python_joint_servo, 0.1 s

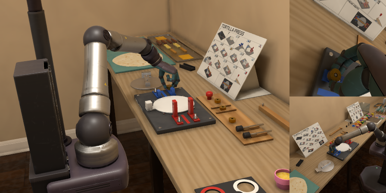R joints -74 48 -29 67 -14 55 73, 474 485 48, -2 0 -100, 99 -17 -2, 18, tips 15 30 124, 24 64 125, 6 62 124, -10 40 61, -21 40 55. Torso joints 581. Base. Camera -15 -1067 682, 21 90 -39, 96 -26 -7
arm.servo_j([-1.289, 0.830, -0.504, 1.163, -0.251, 0.953, 1.271])
arm.gripper.move(0.018)
arm.move_thumb(0.015, 0.030, 0.124)
arm.move_index(0.024, 0.064, 0.125)
arm.move_middle(0.006, 0.062, 0.124)
arm.move_ring(-0.010, 0.040, 0.061)
arm.move_little(-0.021, 0.040, 0.055)
torso.move(0.581)
base.move(0.000, 0.000, 0.000)

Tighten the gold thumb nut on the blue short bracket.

arm.servo_j([-1.257, 1.051, -0.592, 0.774, -0.137, 1.471, 1.677])
arm.gripper.move(0.003)
arm.move_thumb(0.018, 0.049, 0.118)
arm.move_index(0.023, 0.055, 0.123)
arm.move_middle(0.006, 0.054, 0.121)
arm.move_ring(-0.010, 0.040, 0.059)
arm.move_little(-0.021, 0.040, 0.054)
